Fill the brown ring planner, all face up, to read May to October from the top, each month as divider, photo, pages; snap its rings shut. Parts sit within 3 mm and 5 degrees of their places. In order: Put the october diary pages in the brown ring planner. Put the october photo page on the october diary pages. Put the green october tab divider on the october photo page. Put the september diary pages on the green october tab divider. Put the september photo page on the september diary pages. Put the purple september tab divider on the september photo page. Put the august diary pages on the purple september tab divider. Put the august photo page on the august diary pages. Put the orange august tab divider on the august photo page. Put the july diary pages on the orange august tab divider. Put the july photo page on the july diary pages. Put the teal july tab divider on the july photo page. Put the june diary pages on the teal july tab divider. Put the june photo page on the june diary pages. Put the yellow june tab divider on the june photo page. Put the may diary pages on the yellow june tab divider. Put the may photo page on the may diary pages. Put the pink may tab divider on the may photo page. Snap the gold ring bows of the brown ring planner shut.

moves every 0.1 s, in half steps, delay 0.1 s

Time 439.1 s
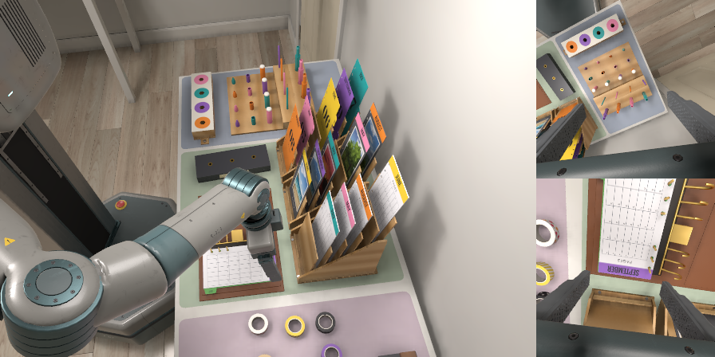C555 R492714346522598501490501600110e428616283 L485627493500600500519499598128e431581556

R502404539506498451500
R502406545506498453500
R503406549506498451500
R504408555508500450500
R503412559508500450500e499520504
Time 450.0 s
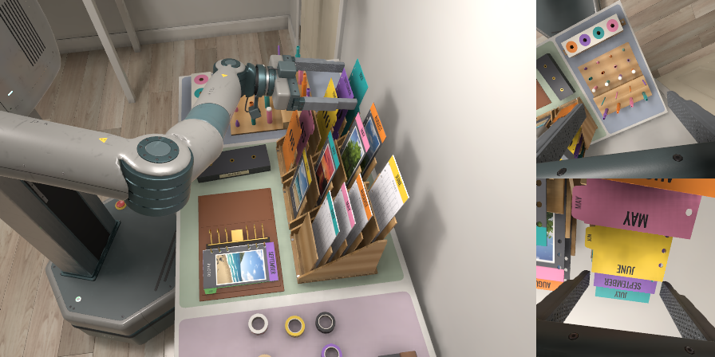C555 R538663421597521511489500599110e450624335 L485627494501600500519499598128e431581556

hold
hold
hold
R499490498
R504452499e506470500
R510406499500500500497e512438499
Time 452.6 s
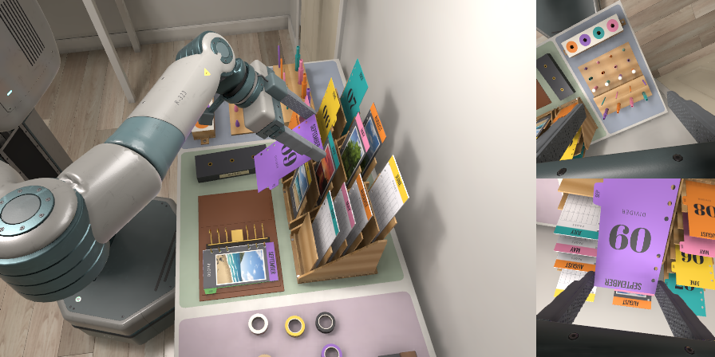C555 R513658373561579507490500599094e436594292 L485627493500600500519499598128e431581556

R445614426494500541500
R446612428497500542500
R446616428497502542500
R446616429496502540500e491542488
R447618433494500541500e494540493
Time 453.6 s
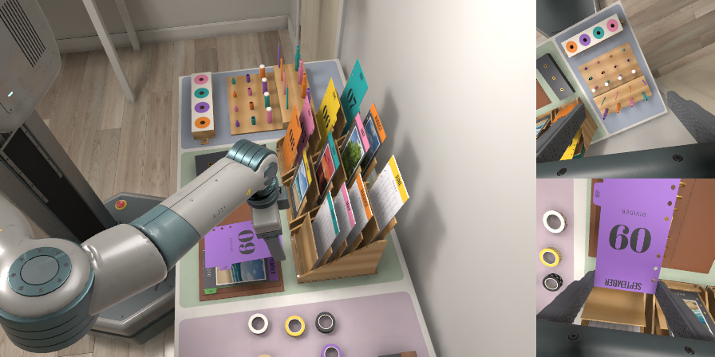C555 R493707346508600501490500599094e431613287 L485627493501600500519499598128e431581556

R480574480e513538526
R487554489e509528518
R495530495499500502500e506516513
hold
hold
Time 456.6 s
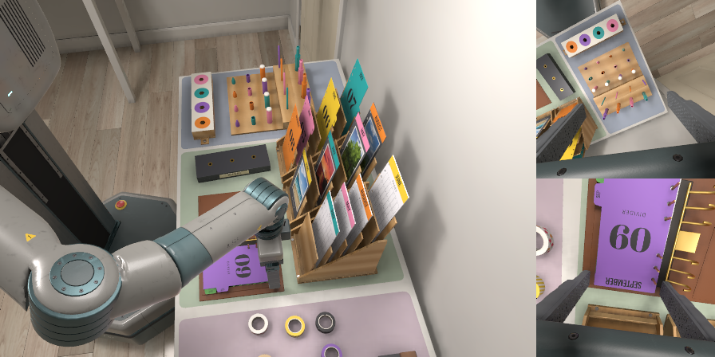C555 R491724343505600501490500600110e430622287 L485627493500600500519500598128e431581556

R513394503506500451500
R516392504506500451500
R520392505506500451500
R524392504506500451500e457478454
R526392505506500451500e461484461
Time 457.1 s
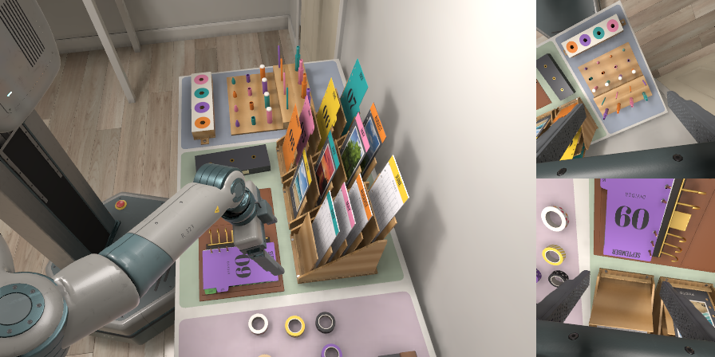C555 R495702344538592504490500599110e420614275 L485627493500600500519500598128e431581556

R528392505506500451500e464488466
R535390507506500451500e467496469
R541392508506500451500e473506478
R550396508506500451500e479514485
R560404509505500449500e488522493
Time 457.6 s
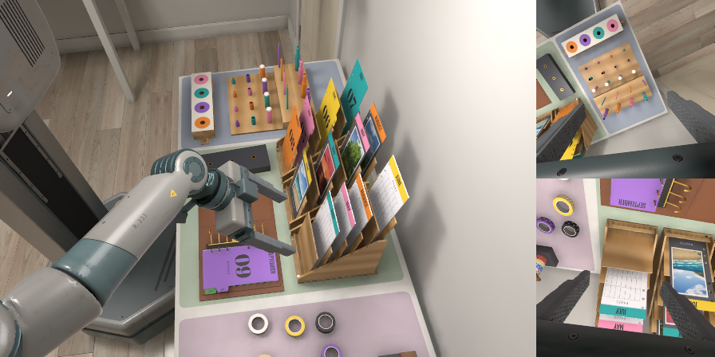C555 R502680346568573507490500599110e414613269 L485627493500600500519499598128e431581556

R569414511505500449500e499528504
R582432513505500449500e505544511
R593450515505500449500e512560522
R599474513505500449500e515578531
R598492511506500451500e517590541
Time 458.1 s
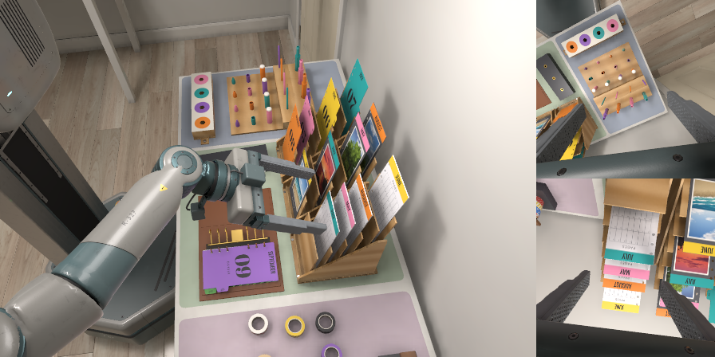C555 R519665348589545509490500599110e415622271 L485627493501600500519499598128e431581556

R589508509505500457500e516590543
R577518509504500468500
R559522505501500479500
R543522505
R525514502
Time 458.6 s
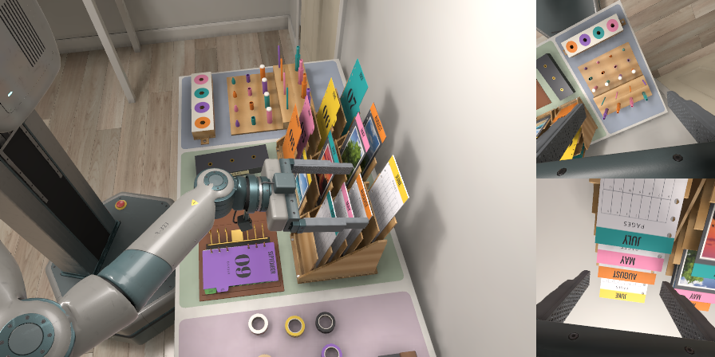C555 R536668350597522510489500599110e418636279 L485627493501600500519499598128e431581556

R511506501
hold
hold
hold
R498500499502500499482
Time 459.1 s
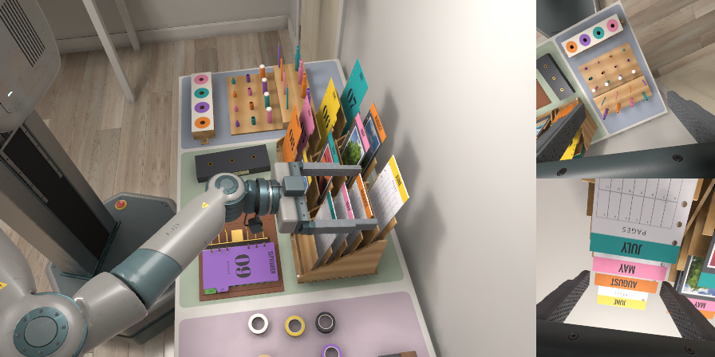C555 R539669351597521510489500599110e419637280 L485627493501600500519499598128e431581556

hold
hold
hold
R499492498
R504452499500500500497e512466497
R510406499e521434492
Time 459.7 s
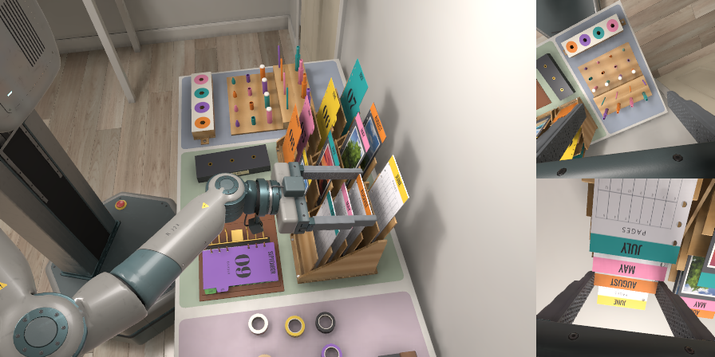C555 R539668351597520510489500599094e419636280 L485627493500600500519499598128e431581556

R515368500e527410491
R515358502e525406491
R516354500e521404492
R515354500501500502500e520402497
R508358498499500504500e516396498
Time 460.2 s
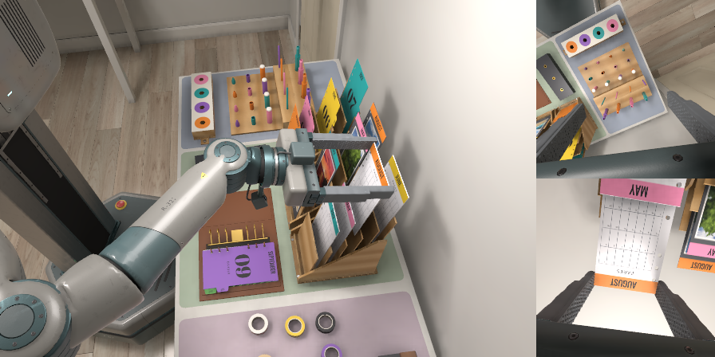C555 R543640351597521510490500599094e423617278 L485627494500600500519499598128e431581556

R493370498499500511500e506388492
R461414494497500521500
R430470487497500534500
R412534486495500543500
R409580485496500547500e478460481
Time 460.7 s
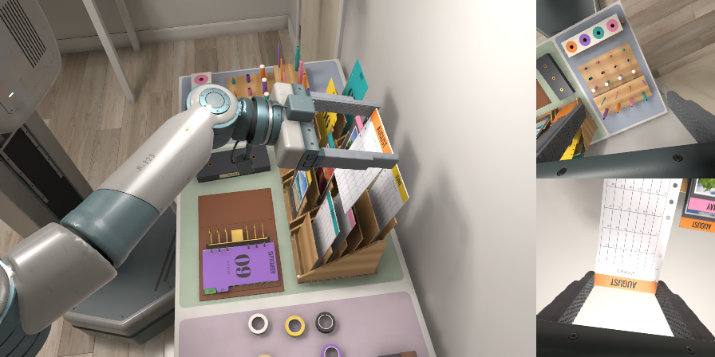C555 R535625350593536510490500599094e421597275 L485627494501600500519500598128e431582556

R416610487496500549500e487478489
R422622488496500549500e495484497
R427626488494500549500
R429624488494500549500
R431624489494500549500
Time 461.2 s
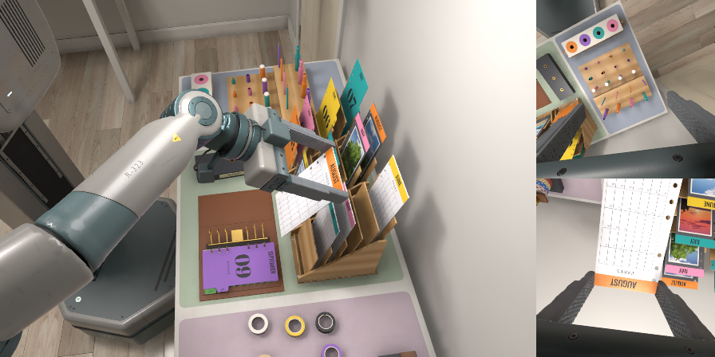C555 R519650347575566508490500599094e419594273 L485627493500600500519499598128e431581556

R433626489494500549500
R435626490496500549500e519514518
R435626490496500549500
R438624492496500547500
R438624492494500547500
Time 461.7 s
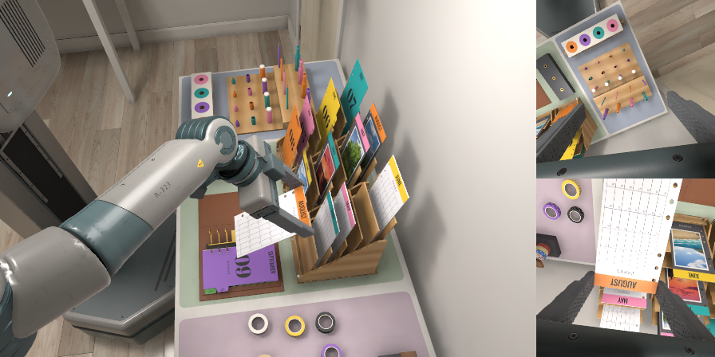C555 R506676346548587505490499599094e423598276 L485627493501600500519499598128e431581556

R442626491494500547500
R444626492494500549500e538542542
R446626492496500549500e540550547
R451622494496500547500e538554550
R459610494496500540500e534558549
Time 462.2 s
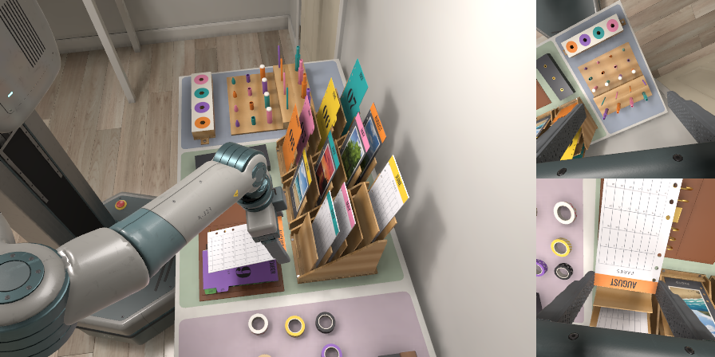C555 R495703344516599502490499600094e429607284 L485627493501600500519499598128e431581556

R467596494497500534500e532558549
R479572497497500521500e522546538
R487552497
R493530498
hold
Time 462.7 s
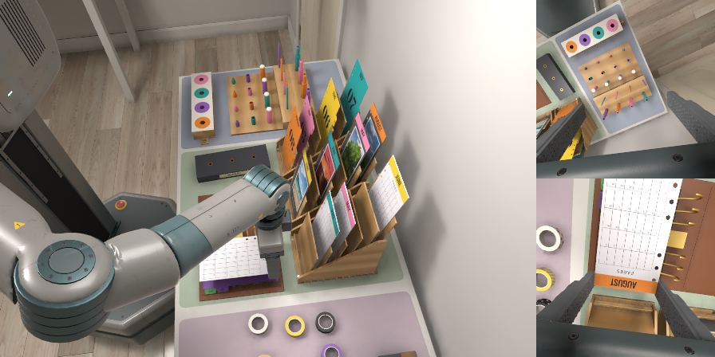C555 R491718343500600500490500600094e433616290 L485627494500600500519499598128e431581556

hold
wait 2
R498504501
R498510501498500499500
R498518501
R500520500
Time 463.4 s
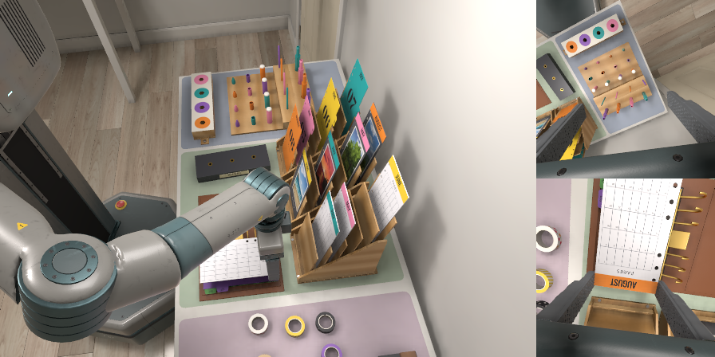C555 R491720344501600500490500600094e434617291 L485627494500600500519499598128e431581556

R499522498499500498500
R499520498
R498522499
R498520499
R498514499
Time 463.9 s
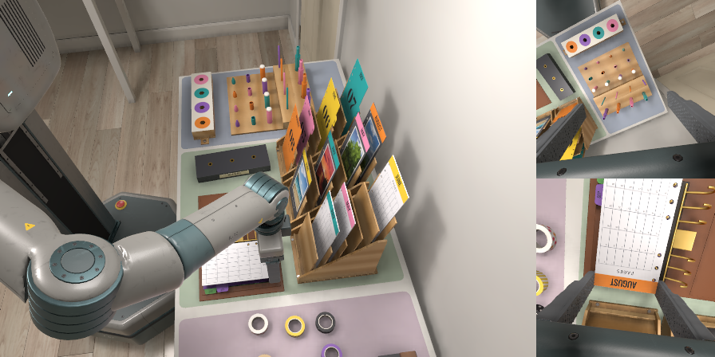C555 R491725344501600499490501600094e434620292 L485627493500600500519499598128e431581556

hold
hold
hold
R498498499500500500516
hold
hold
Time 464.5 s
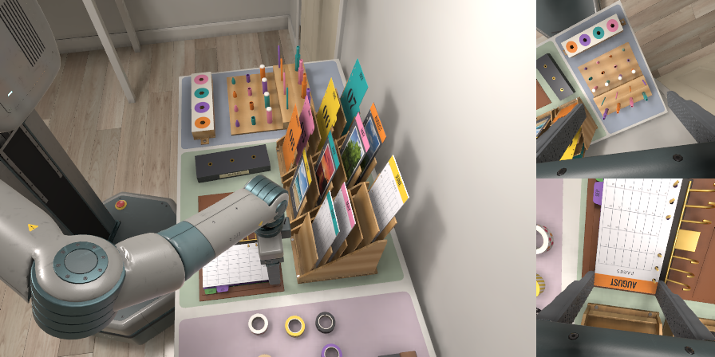C555 R491726344501600499490501599110e434621292 L485627494501600500519499598128e431581556

hold
R501476502502500491500
R508436508504498476500e483460465
R515396517504498462500e475438451
R521374525506500453500
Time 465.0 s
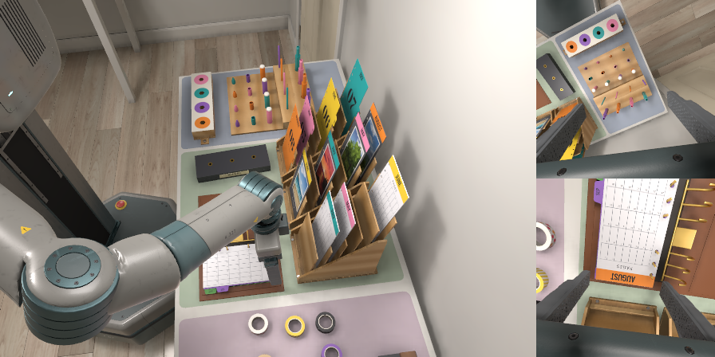C555 R493718345512599500489501599110e432616287 L485627493500600500519500598128e431581556

R526370535506500451500
R532372541508500450500
R536376548508500450500e487464481
R539378554508500450500
R543378559505500449500
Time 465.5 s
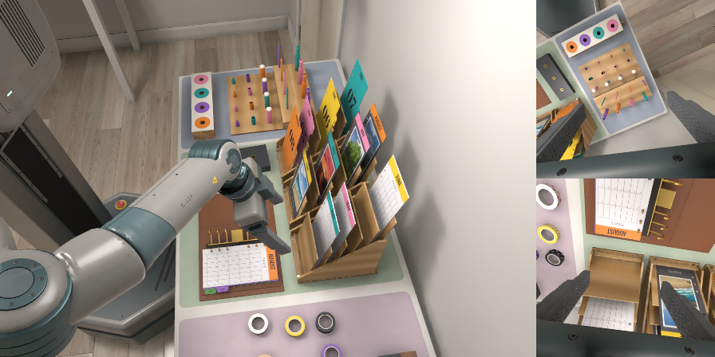C555 R499692354546589504490500599110e427606281 L485627493500600500519499598128e431581556

R547380562505500449500
R552384565505500449500
R559388567508498450500e521502525
R564394570508498450500e528506534
R572400570508500450500e535510547
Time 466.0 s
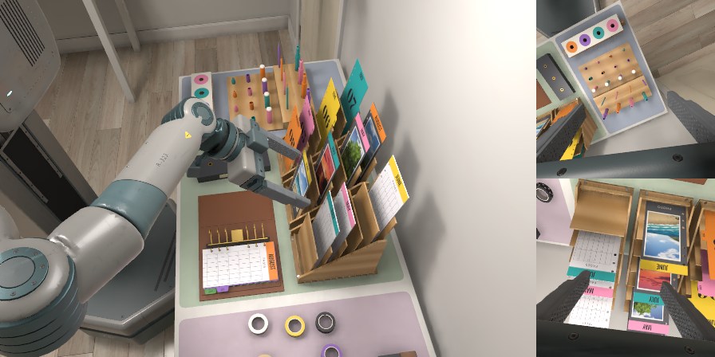C555 R511668367574567508490500599110e430605285 L485627493500600500519499598128e431581556

R581412572505500449500
R593422568505500449500
R602442564505500449500
R610462558507500448500e535568569
R608486548507500455500e528574567
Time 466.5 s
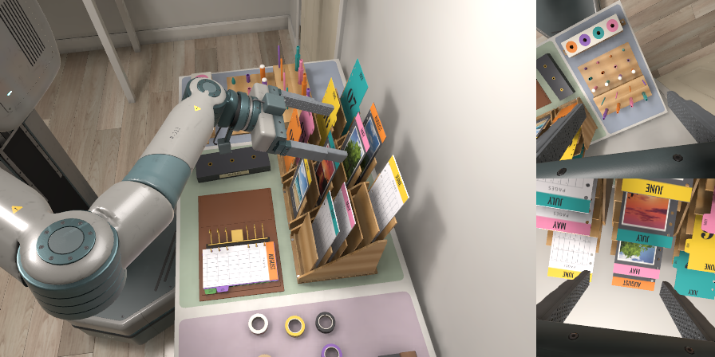C555 R531654382592537510490500599110e438613297 L485627494501600500519499598128e431581556

R598506534505500464500e523566562
R580518522502500477500
R559524511
R536520505
R518512499
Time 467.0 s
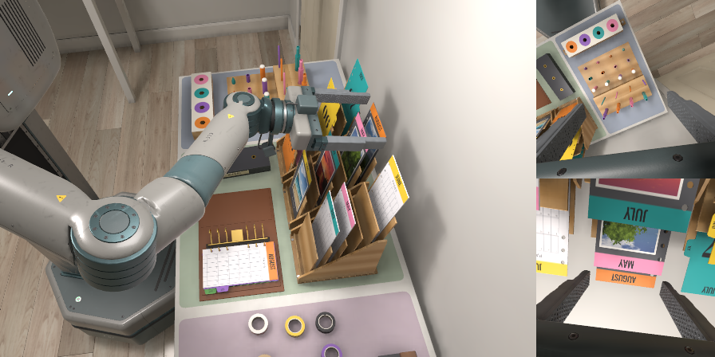C555 R548657387597521510490500599110e442623307 L485627494500600500519499598128e431581556

hold
hold
hold
R498498499500498500482
hold
hold
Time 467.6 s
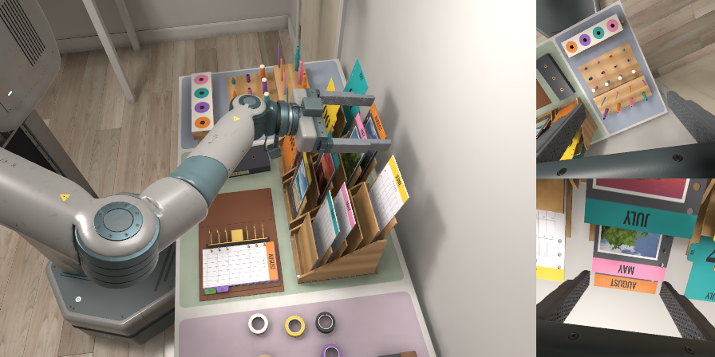C555 R549657387597521511489500599095e442623308 L485627494501600500519499598128e431581556

hold
R498490499
R504452499500500500497e509466504
R510406499e513438501
R515370500e515412500
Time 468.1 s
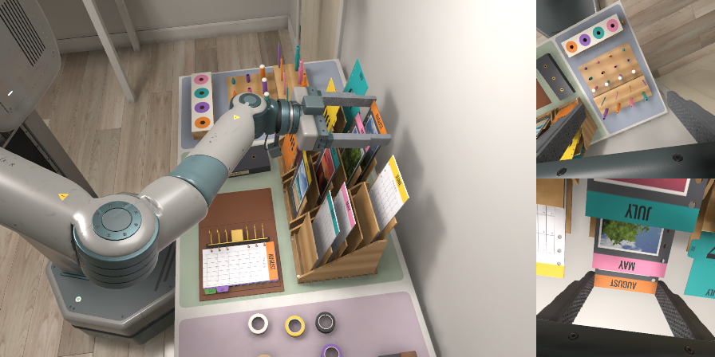C555 R550652387597521511489500599094e443619307 L485627493500600500519499598128e431581556

R515358500e513408503
R515354500e509406502
R514354498e508404506 Le503498497
R504358493501500502500e500400500
R490370484500500506500e491400490
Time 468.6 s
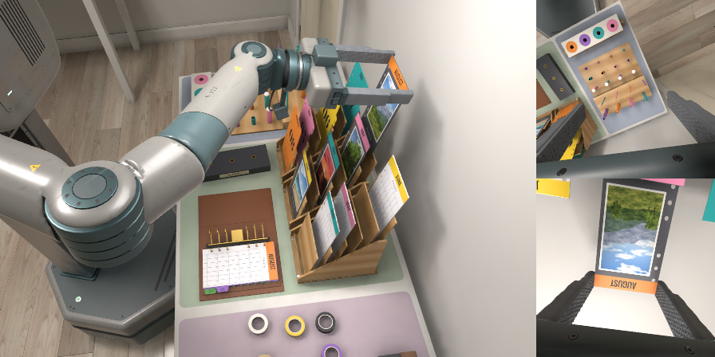C555 R553622387597521511489500599094e444599307 L485627494500600500519499598128e430581556

R457416462498500517500e477410467
R428474440496500530500e462428444
R411536429496500538500e458456435
R409578429495500543500e458474437
R414604434495500545500e465492447
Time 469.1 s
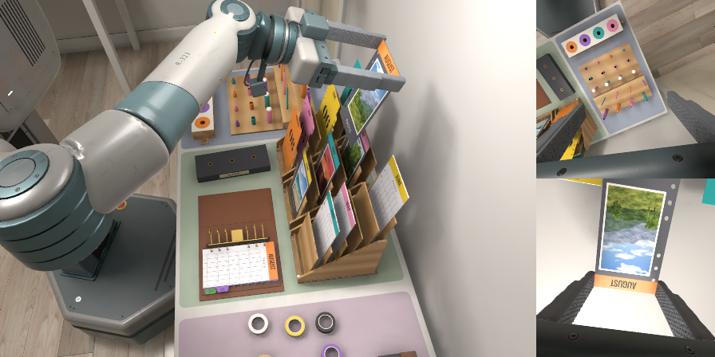C555 R541617377591540510489500599094e437585296 L484627493501600500519499598128e430581556

R418616439495500545500e469502452
R421622444495500545500e476510463
R422624446495500545500e479514468
R424624448495502545500e482518472
R424624448495502545500e486520477
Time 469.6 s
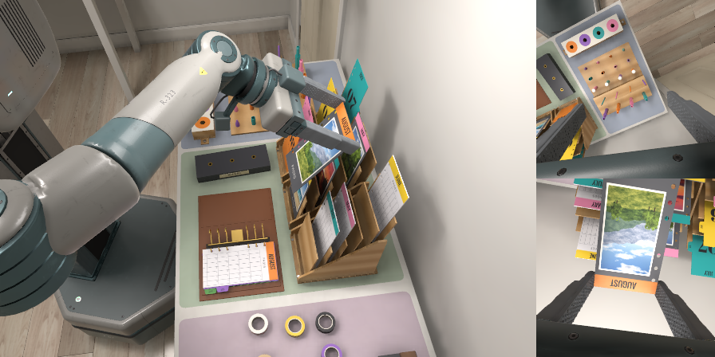C555 R525642365574566508489500599094e431586287 L485627494500600500519500598128e430581556

R426624449495500545500e489524480
R427626451495500545500e492530484
R429628453495500545500e494536487
R430628454495500545500e501540496
R432628456495500545500e504540501
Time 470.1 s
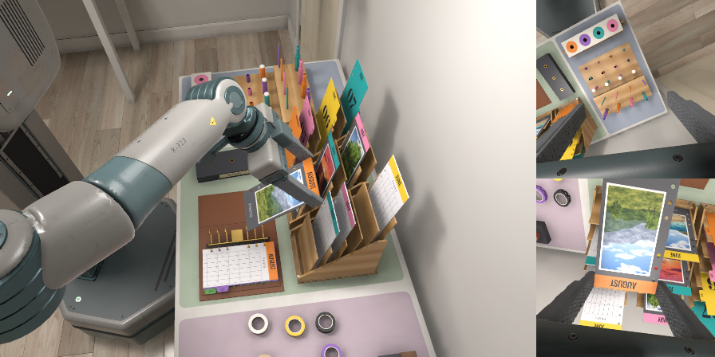C555 R510669356550586505490500599094e429592283 L485627493500600500519499598128e430581556

R435628457495500545500e508542506
R435628459495500545500
R438628463495500545500
R441628466495502543500
R446630469495500543500e523566533
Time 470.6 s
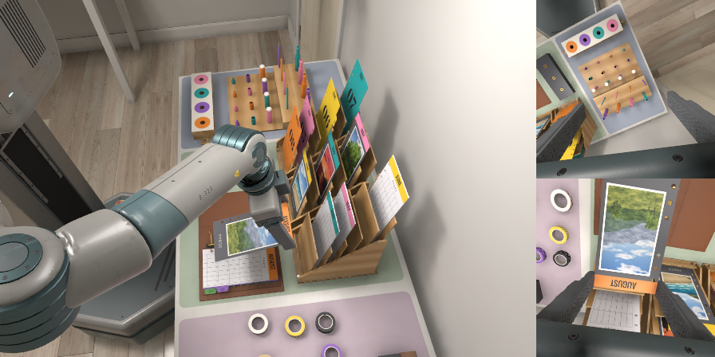C555 R498696347520598502490500599094e431603285 L485627493501600500519499598128e430581556

R454618473496500538500e524564537
R466600480498500530500e519560534
R476578488499500519500e513546526
R486556493e507536517
R493530496
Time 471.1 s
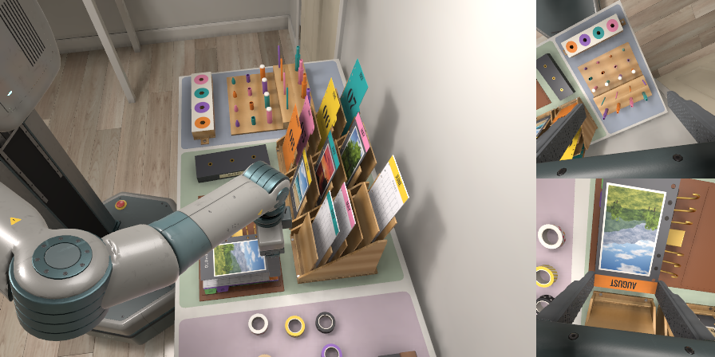C555 R491717344500600501490499599094e434614290 L485627494500600500519499598128e430581556

hold
hold
hold
R498504499499502498500
R498512501
R496518499
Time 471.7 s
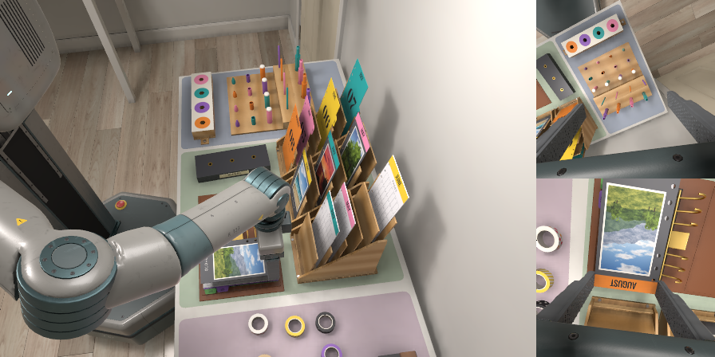C555 R491719343500600500490500600094e434615291 L485627494500600500519499598128e430581556

R498520501
R498522499
R498522499
R498520499
R498518499
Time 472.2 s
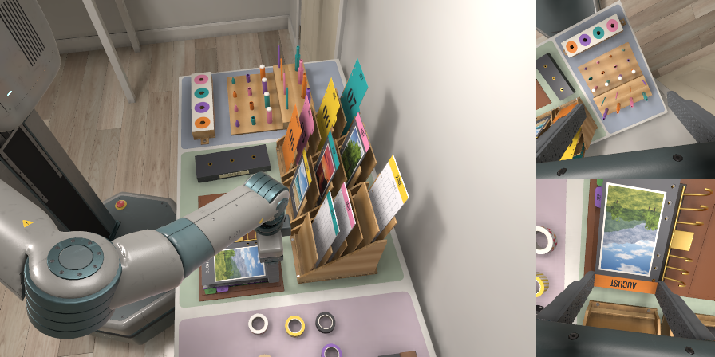C555 R491724344500600500491500600094e434618292 L485627494500600500519499598128e430581556

R498512499
hold
hold
R498500499500500500516
hold
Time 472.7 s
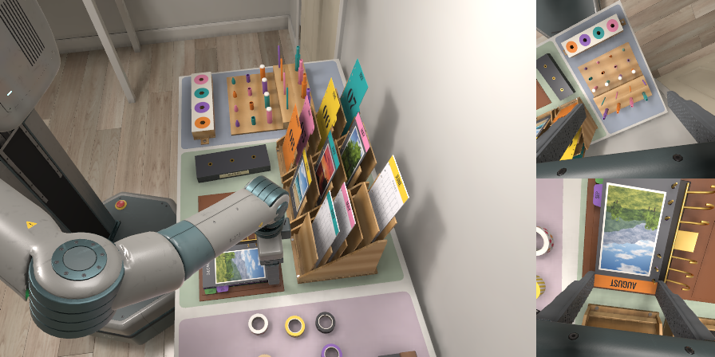C555 R491725344501600500491500600097e434619292 L485627494501600500519499598128e430581556

hold
hold
R498492501501500496500
R498460509502500483500
R499422521504500468500
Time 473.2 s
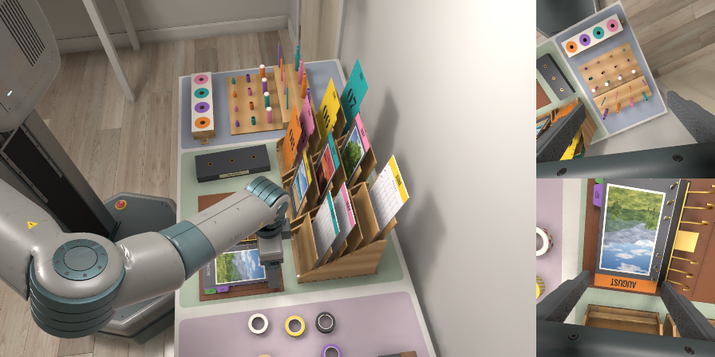C555 R491725344501600500491500600110e433619291 L485627494500600500519499598128e430581556

R498396540505500455500e476444455
R495390557506500451500e477448461
R491398575506500451500
R489406584506500451500
R488414594506498451500
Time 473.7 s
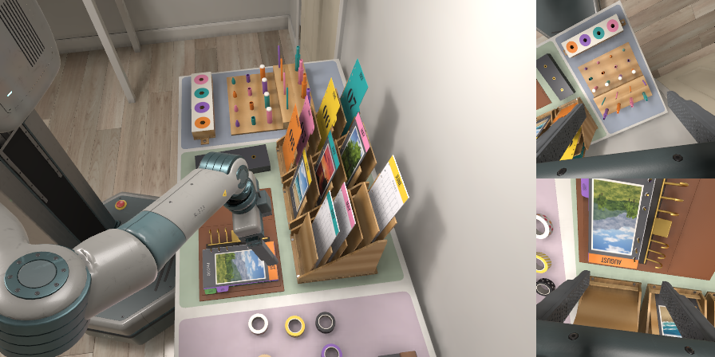C555 R490706354532595503491500600110e429609284 L484627493501600500519499598128e430581556

R489420600508498450500
R489426606508498450500e527528540
R492432610507500448500e539538560
R495438613505500449500
R498444616505500449500
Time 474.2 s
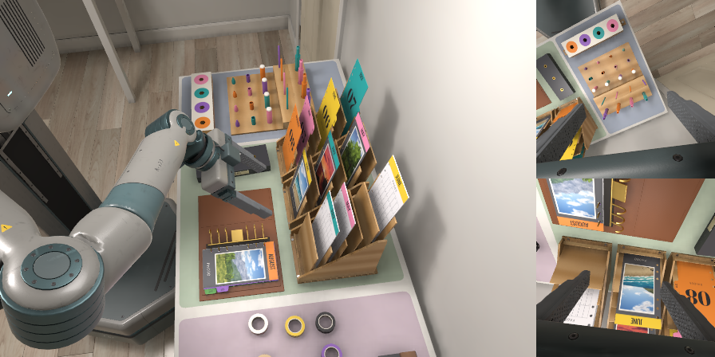C555 R489690375563577506490500599110e435615292 L485627493500600500519499598128e431581556

R505450619505500449500e549564605
R511458619507500448500e544566612
R524468620507500448500e540564620
R535478617507500448500e532564620
R553494606505500449500e522564614
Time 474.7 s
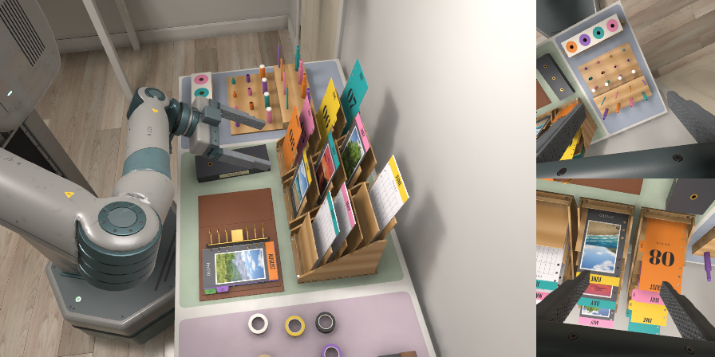C555 R491681400586550509490500599110e444628315 L485627494500600500519499598128e431581556

R564510593506498451500e511564603
R572522570504498460500e505552579
R571528547502498470500
R561528525
R546526510
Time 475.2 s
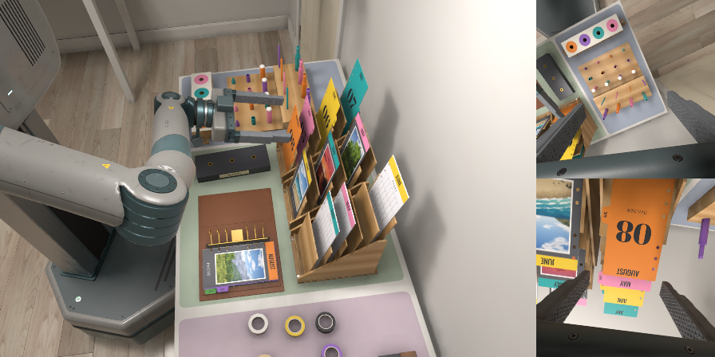C555 R505684417597522510490500599110e445639332 L485627494500600500519499598128e431581556

R529516501
hold
R501502498500500500500
hold
R498498499
